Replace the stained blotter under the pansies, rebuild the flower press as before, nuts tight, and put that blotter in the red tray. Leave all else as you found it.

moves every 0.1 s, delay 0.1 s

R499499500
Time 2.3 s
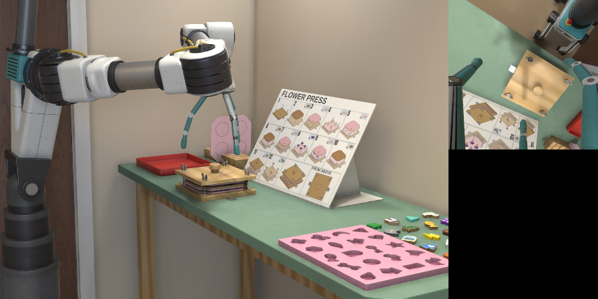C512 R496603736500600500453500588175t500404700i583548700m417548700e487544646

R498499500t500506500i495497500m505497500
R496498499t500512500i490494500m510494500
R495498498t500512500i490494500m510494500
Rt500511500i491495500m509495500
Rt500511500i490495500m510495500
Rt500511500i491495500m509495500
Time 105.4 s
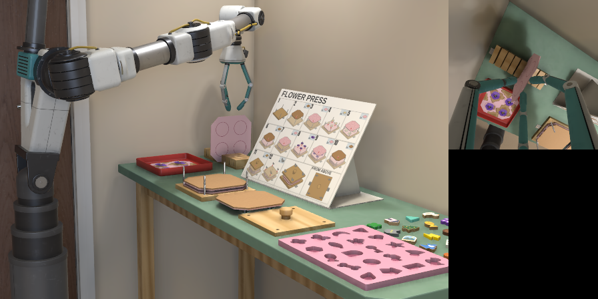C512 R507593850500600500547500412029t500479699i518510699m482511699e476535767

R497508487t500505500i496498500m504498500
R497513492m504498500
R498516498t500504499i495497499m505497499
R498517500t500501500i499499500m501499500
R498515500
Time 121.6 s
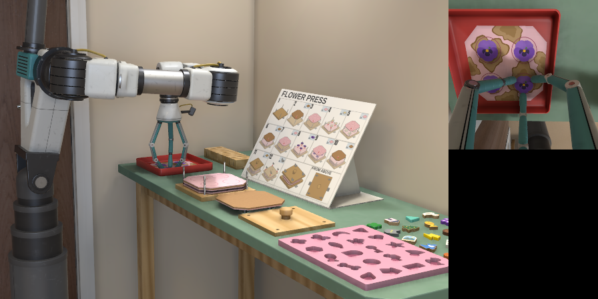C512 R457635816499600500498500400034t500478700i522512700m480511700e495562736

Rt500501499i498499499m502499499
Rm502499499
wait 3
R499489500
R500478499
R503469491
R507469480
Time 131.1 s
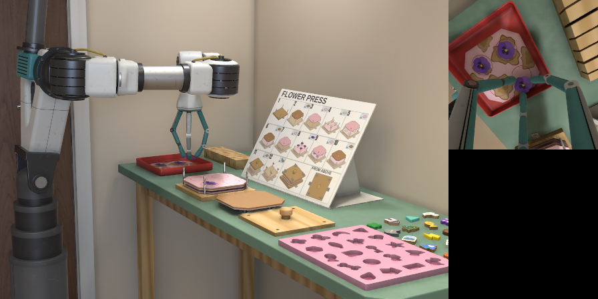C512 R473626821500600500586500448034t500477699i520511699m480512700e495557736

R525482440
R526483438
R526484438499501500500
R526486438
R526490437
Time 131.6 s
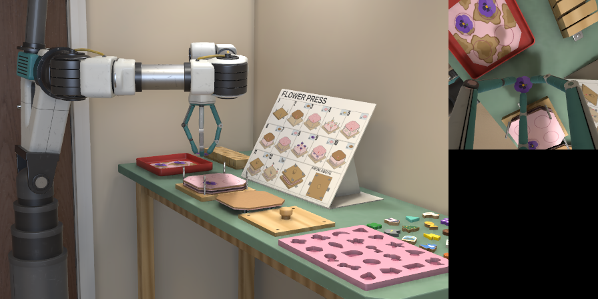C512 R485618793500600501585500448034t500477699i520511699m480512700e500553705

R527493437
R527496437
R527498437e486499435
R527499436e482499436
R527499438e479499439
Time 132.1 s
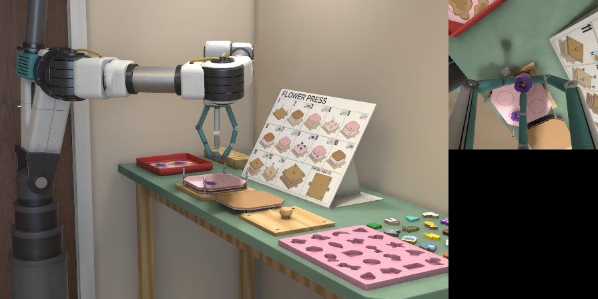C512 R497617766500600501585500447034t500477699i520511699m480512700e495553677

R523502446e479502447
R518508457e482504460
R510519474499501500500e488507474
R504528488
R500528497
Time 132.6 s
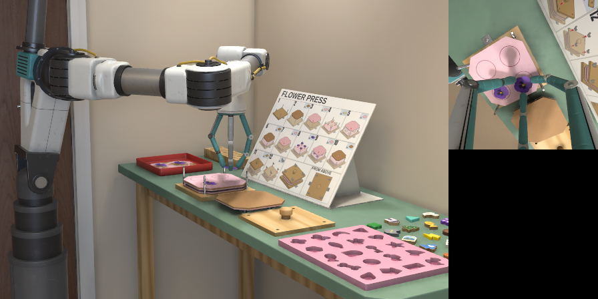C512 R504621749500600500585500447034t500477699i520511699m480512700e489554662

R499521501
R499511501
Rt500499500i501500500m499500500
Rt500498500i501501500m499501500
Rt500497500i502501500m498501500
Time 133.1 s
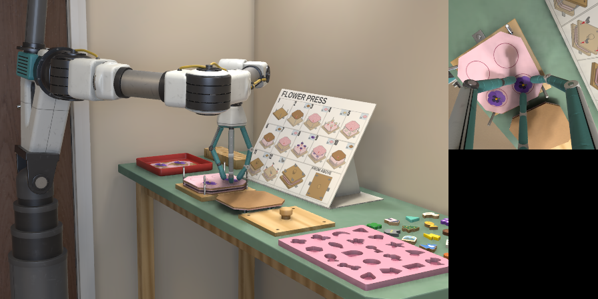C512 R504628748500600500585500447035t500476699i521511699m479512700e488557661

Rt500496500i504502500m496502500
Ri503502500m497502500
hold
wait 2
R498487500t500499500i501501500m499500500
R498476501
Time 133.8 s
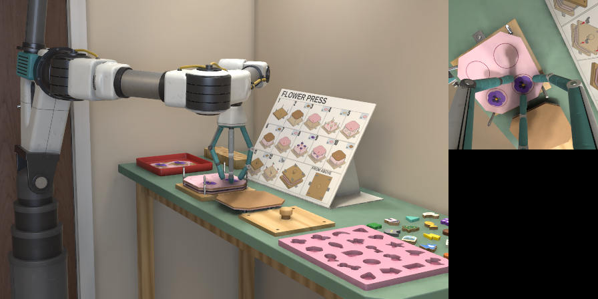C512 R504628748500600500585500447043t500472699i524514700m476514700e488557661

R497466504
R494467511
R487476526
R479487542
R472495557500499500500e520497551
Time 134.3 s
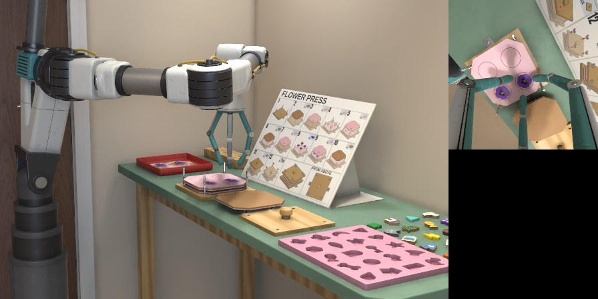C512 R502617753500600500585500447045t500471699i525515700m475514700e491553668

R469498565
R467499569
R466499570
R466499570
R466499569
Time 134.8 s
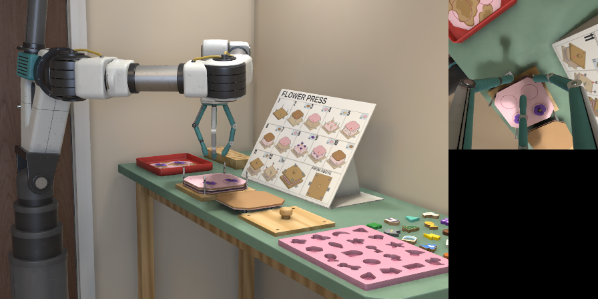C512 R490616781500600500585500447045t500471699i525515700m475514700e499552697

R466499569
R466499569e495497570
R466499570
R466499570
R466499569501499500500
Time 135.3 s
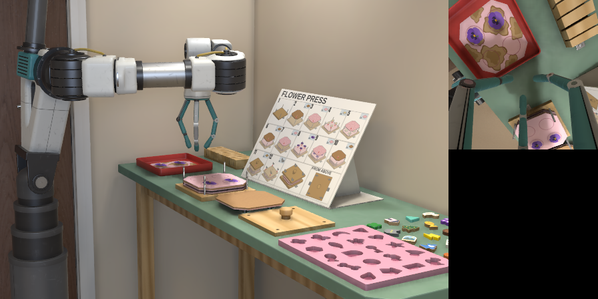C512 R476616810500600499585500447045t500471699i525515700m475514700e497551728

R467501568
R470508561
R474518551
R482526534
R490527519
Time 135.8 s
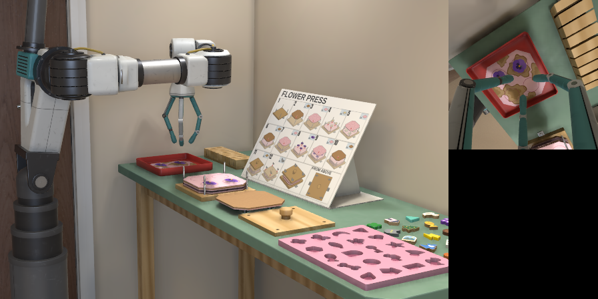C512 R464620837500600499585500448045t500471699i525515700m475514700e488553753

R496519507
hold
hold
hold
hold
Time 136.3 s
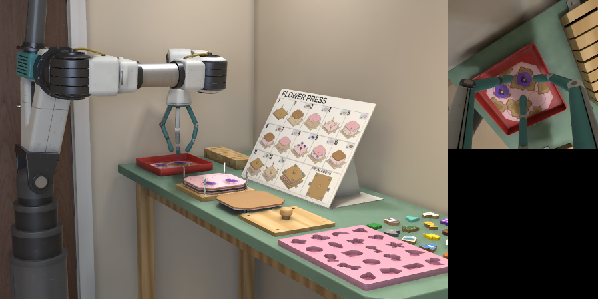C512 R463626840500600500585500448045t500471699i525515700m475514700e487556754

hold
R499499500
hold
R499500500
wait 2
R499507500
R500514500
R500520499
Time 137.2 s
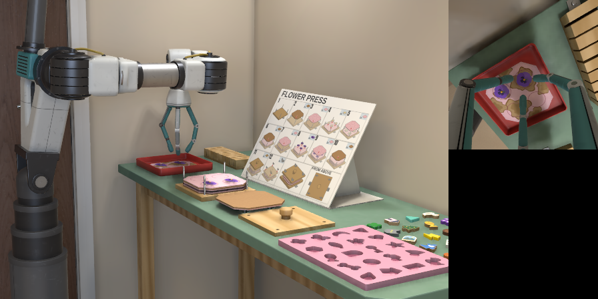C512 R463628840500600500585500448045t500471699i525515700m475514700e487557754

R500519499
R499516500
R498512500
R499507500
hold
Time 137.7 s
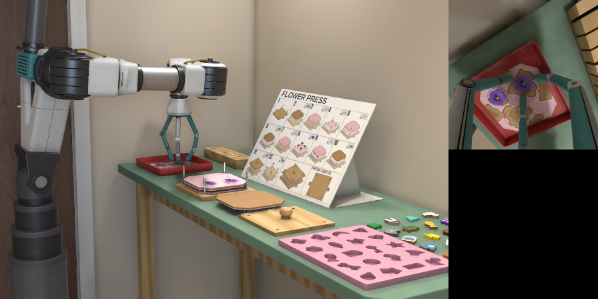C512 R463635839500600500585500448045t500471699i525515700m475514700e487561753

hold
Rt500504500i496498500m504498500
hold
Rt500504500i496498500m504498500
Rt500504500i496498500m504498500
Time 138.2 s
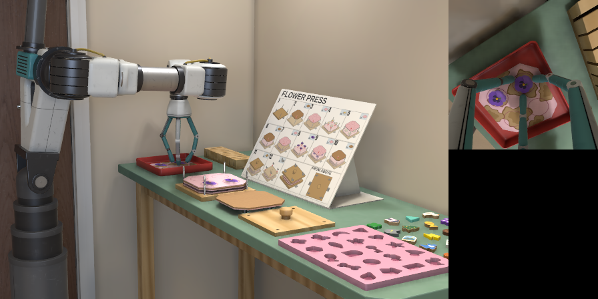C512 R463635839500600500585500448040t500474699i523513699m477513699e487561753

Rt500504500i496498500m504498500
Rt500504500i496498500m504498500
Rt500501500i499499500m501500500
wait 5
R499489501
R499479499
R503470491
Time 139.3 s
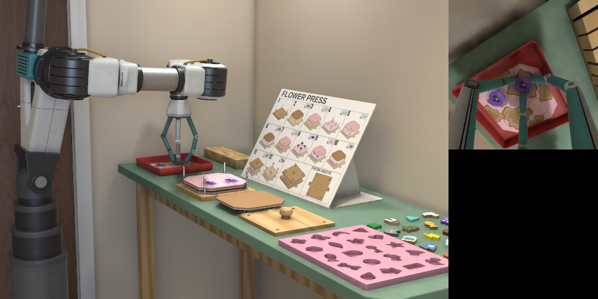C512 R463634839500600500585500448033t500477700i521512700m480512699e487559753

R508470479
R516476463m501499500
R522482450
R525486440499500500500
R526487437
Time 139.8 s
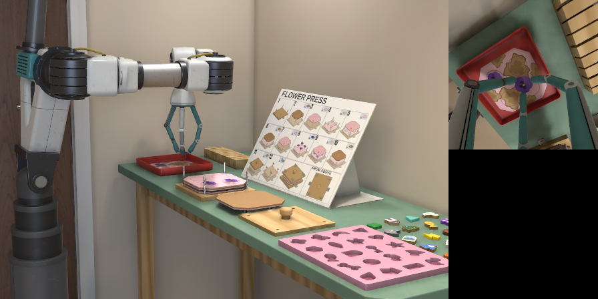C512 R468624829500600501585500448033t500477700i521512700m480511699e492555743

R526488437i498499499
R527488437499501500500
R527488437
R527488437i499500500
R527490437
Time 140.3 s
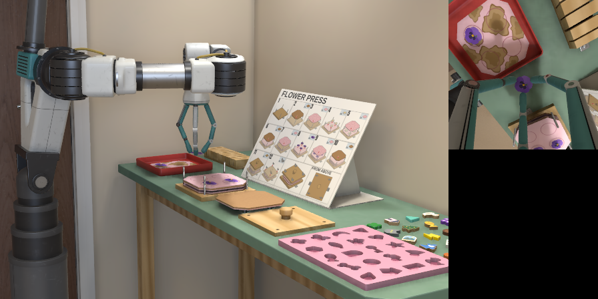C512 R480620802500600501585500447033t500477700i520512699m480511700e499553715

R527493437
R527496437i499499500e493498433
R527498439e489499435
R523502447e488500443
R518508457
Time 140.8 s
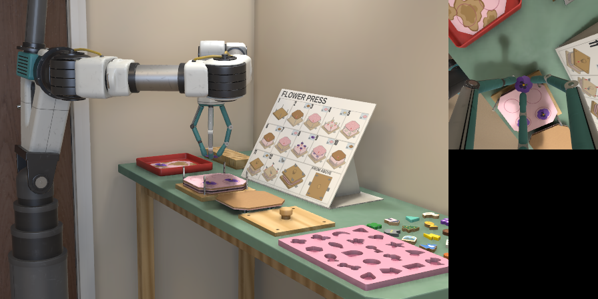C512 R493617773500600501585500447033t500477700i520512699m480511700e496552682

R510519474
R505528488
R500528497
R498521500
R498511501i500499500m501500500
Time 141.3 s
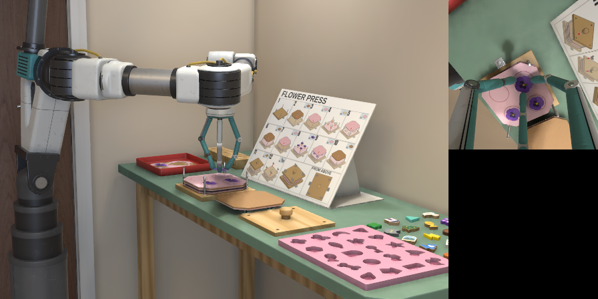C512 R496625763500600500585500447033t500477700i520512700m480511700e494556675

Rt500499500i501500500m499500500
Rt500498500i501501500m499501500
Rt500497500i502502500m498501500
Rt500497500i503502500m497502500
Rt500497500i504502500m495502500
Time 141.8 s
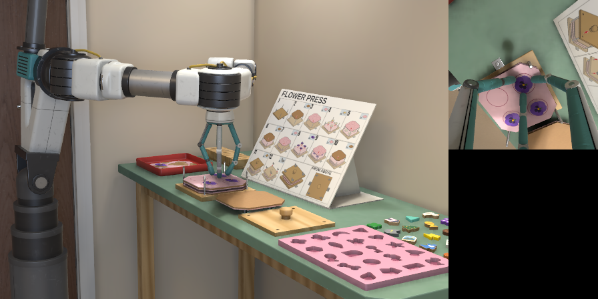C512 R496628763500600500585500447036t500475700i521512699m479512700e494557675

Ri504502500m496502500
Ri503502500m497502500
Ri501501500m498501500
Rm499500500
Ri499500500m501500500
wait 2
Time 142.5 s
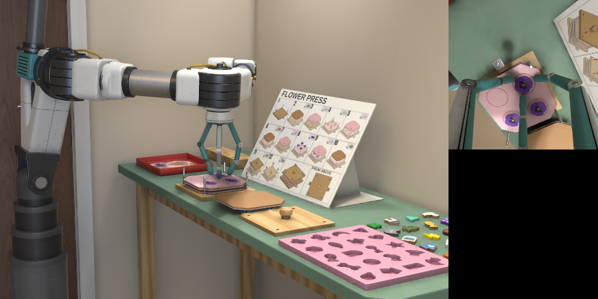C512 R496628763500600500585500447045t500472700i525515699m474514699e494557675

R499488500t500499500
R499477501500501500500
R497467503i500499500
R493466508500502500500
R484475521500504500500
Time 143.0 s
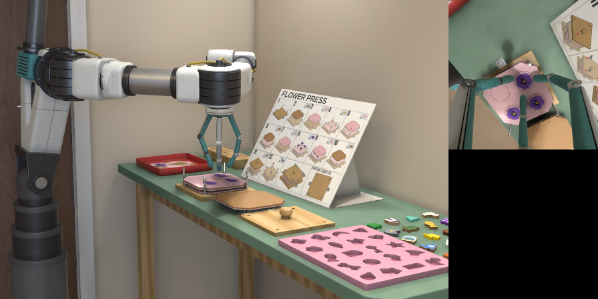C512 R496620764500600500584500446045t500471700i525514699m475514699e495554676

R474486535500507500500
R465495548500510500500e511495549
R459498556500512500500
R456498559500513500500
R455499560500513500500
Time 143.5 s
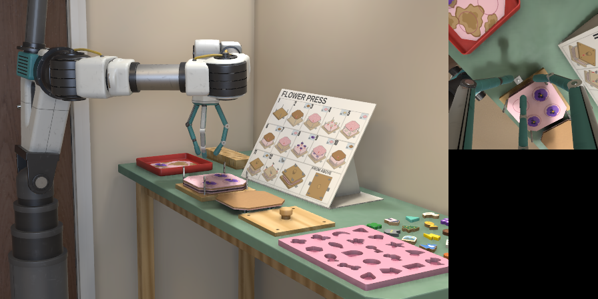C512 R484616781500600500577500437045t500471700i525514699m475514699e498552691

R455499560500513500500
R455499561500513500500
R454499561500513500500
R455499561501513500500
R455500560501513499500
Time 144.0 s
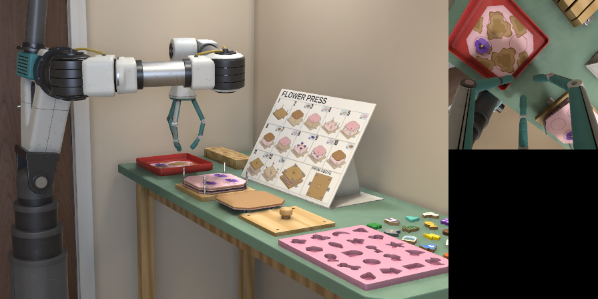C512 R464616809500600499562499422045t500471700i525514699m475514699e497551728

R456501558501513499500
R460510552501512500500
R467519544501510500500
R478526528
R488526515501503500500
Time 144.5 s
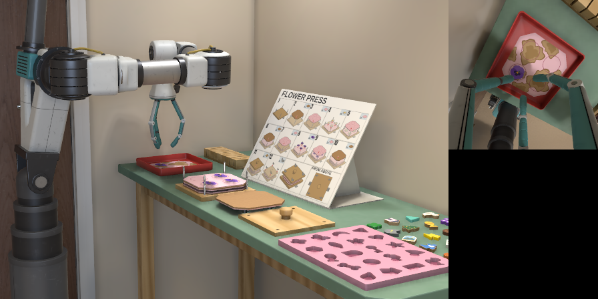C512 R450621829500600499550499413045t500471700i525514699m475514699e490552748

R495518505
hold
hold
hold
hold
R499507500
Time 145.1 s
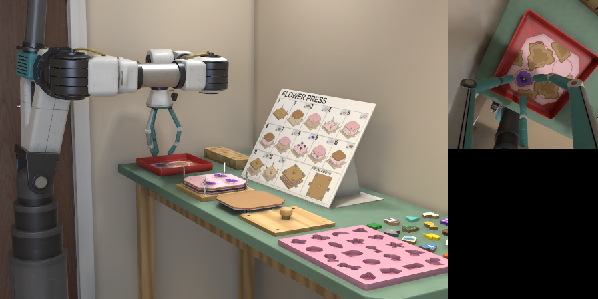C512 R448627831500600500548500412045t500471700i525514699m475514699e488556752

R499515500
R499520500
R500519500
R499516500
R499512500
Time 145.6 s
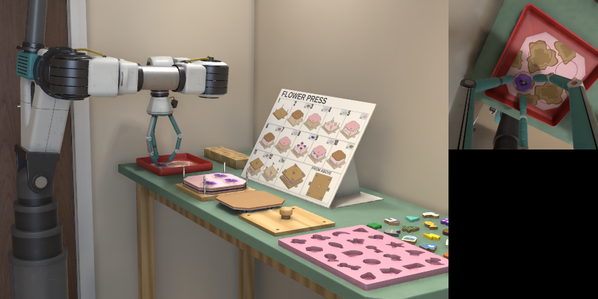C512 R448634831500600500548500412045t500471700i525514699m475514699e488560752

R499507501
hold
hold
hold
Rt500505500i496498500m504498500
hold
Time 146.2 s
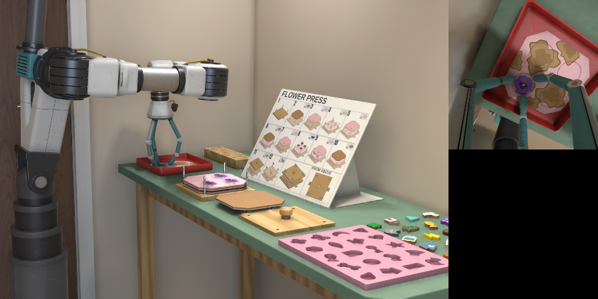C512 R448635831500600500548500412043t500473700i525514699m475514699e488561752

Rt500505500i496498500m504498500
Rt500505500i496498500m504498500
Rt500505500i496498500m504498500
Rt500501500i496498500m504497500
Rt500501499i499499499m501499499
hold
Ri499500500
hold
